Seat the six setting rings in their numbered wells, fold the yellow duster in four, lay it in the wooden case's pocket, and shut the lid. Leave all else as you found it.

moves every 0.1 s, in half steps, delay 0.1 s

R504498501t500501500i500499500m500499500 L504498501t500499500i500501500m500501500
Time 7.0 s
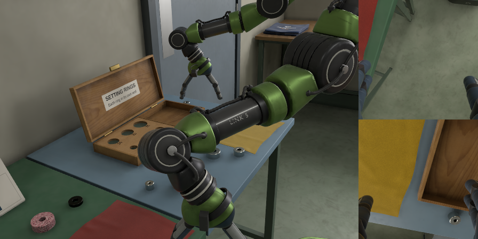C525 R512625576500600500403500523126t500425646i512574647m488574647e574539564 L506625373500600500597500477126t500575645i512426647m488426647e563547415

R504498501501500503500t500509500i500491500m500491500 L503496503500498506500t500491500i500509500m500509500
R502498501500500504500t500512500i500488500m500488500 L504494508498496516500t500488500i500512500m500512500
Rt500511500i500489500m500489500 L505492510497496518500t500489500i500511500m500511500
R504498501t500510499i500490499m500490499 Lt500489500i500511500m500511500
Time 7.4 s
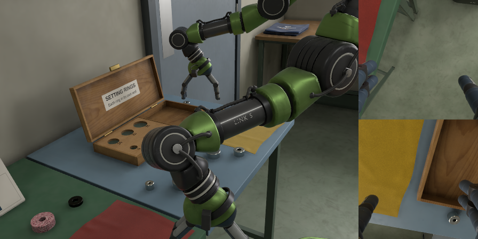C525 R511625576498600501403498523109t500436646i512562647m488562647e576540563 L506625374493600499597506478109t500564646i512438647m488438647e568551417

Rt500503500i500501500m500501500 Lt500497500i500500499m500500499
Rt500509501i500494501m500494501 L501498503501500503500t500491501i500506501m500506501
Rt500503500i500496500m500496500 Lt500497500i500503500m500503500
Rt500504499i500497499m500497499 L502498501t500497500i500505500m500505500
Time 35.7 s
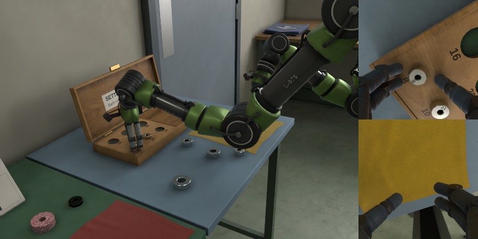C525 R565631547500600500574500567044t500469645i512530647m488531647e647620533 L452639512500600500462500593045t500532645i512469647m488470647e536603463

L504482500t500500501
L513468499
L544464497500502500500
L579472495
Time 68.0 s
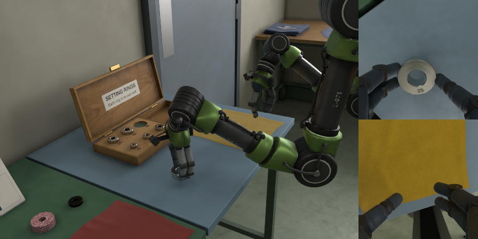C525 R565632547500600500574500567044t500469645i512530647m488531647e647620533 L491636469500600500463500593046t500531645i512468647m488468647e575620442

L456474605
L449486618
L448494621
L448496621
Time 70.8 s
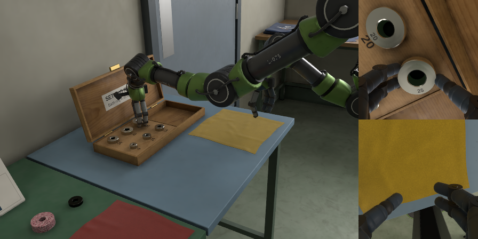C525 R565632547500600500574500567044t500469645i512530647m488531647e647620533 L452639556500600500463500593046t500531645i512468647m488468647e528583487

hold
Lt500490498i500509498m500509498
Lt500497499i500503499m500503499
Lt500501500i500499500m500499500
Lt500502500i500497500m500498500
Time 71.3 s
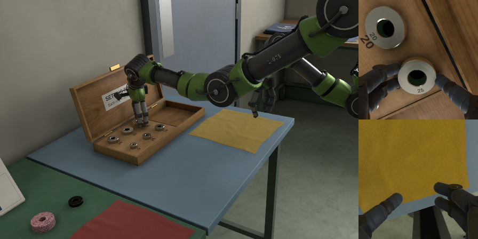C525 R565632547500600500574500567044t500469645i512530647m488531647e647620533 L452640556500600500463500593046t500531645i512468647m488468646e528583487

Lt500503500i500496500m500496500
Lt500504500i500495500m500496500
Lt500506500m500495500
Lt500504500m500498500
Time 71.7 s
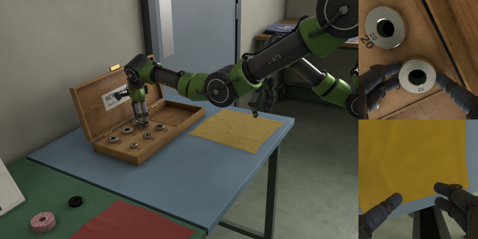C525 R565632547500600500574500567044t500469645i512530647m488531647e647620533 L452639556500600500463500593053t500535645i512464647m488465646e528583487

Lm500499500
hold
L503496499
R501500496 L504482500500502500500
R501500496500498500500 L512468502500504500500
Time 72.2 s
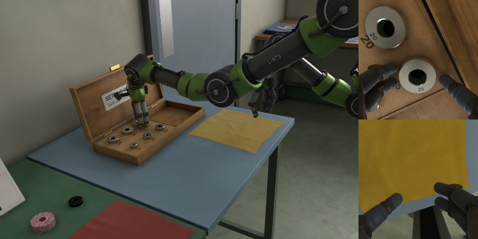C525 R565632547500600500574500567044t500469645i512530647m488531647e647620533 L452639556500600500463500593059t500539645i512462647m488462646e528583487

R504502495500496500500 L538464508500514500500
R505502493500494500500 L565472514500526500500
R505502491500494500500 L587486520500536500500
R504504489500492500500 L596494523500540500500
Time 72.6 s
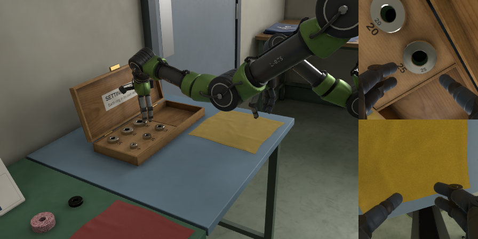C525 R565632546500600500572500569044t500469645i512530647m488531647e648620533 L462634559500600500475500597059t500539645i512462647m488462646e532588486

R504506489500492500500 L600500525500542500500
R505508487500490500500 L600500525498542499500
R506508485499490502500 L600500523499542497500
R506510483499488502500 L599500522501542498500
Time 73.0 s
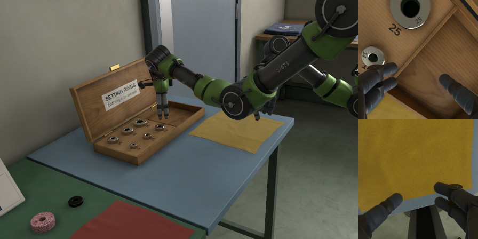C525 R566633544500600500568500573044t500469645i512530647m488531647e649620533 L479634563499600500501500600059t500539645i512462647m488462646e540595486

R506514483500488500500 L599500522501542498500
R506516483500488500500 L600500525500542500500
R506520485500490500500 L600500525498542499500
R505522487500490500500 L600500525501542498500
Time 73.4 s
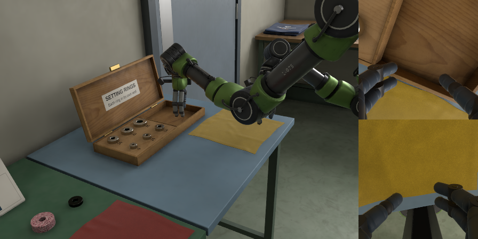C525 R567636542500600500564500577044t500469645i512530647m488531647e650620532 L495634567499600500524500597059t500539645i512462647m488462646e546598486

R504522489500492500500 L599502522501542498500
R504520491500494500500 L599504522501542498500
R502518494 L593514520500540500500
R501518496 L583526518498534499500
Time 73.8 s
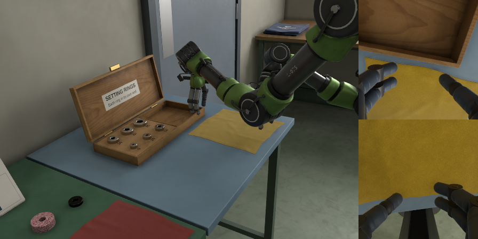C525 R567640540500600500560500580044t500469645i512530647m488531647e653620532 L514635572499600500551500586059t500539645i512462647m488462646e554601488

R501514498 L555538512498524499500
R501510498 L529540507
L511530500501504498500
L503514499
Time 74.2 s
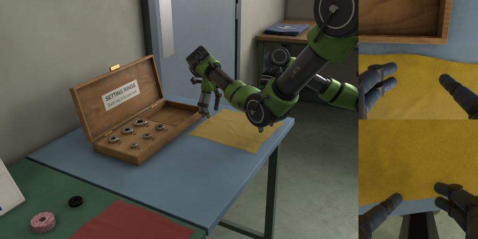C525 R567642540500600500560500580044t500469645i512530647m488531647e654620532 L521641573500600499560501580059t500539645i512462647m488462646e557602488

hold
hold
L501498498
hold
hold
R499500497
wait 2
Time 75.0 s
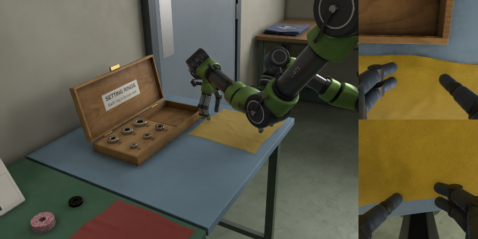C525 R567643540500600500560500580044t500469645i512530647m488531647e654620532 L521643573500600500560500580059t500539645i512462647m488462646e557602488

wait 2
R501500498 L501500498
Re504488500 Le501488498
Re510474497 Le501478496
Re512462496 Le501466496
